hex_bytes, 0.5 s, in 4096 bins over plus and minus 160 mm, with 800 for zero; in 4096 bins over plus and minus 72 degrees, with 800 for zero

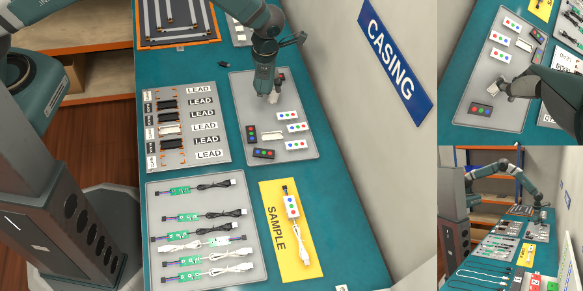R 130 797 761, 13 80 58, -20 60 -78, 0, tips 51 60 110, 20 42 63, 5 45 118. Base. Camera 846, -1 82 57, 100 1 0

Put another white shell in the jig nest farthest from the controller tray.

8938138907FD856875FFF8187FD7EC800800800800800800800800800
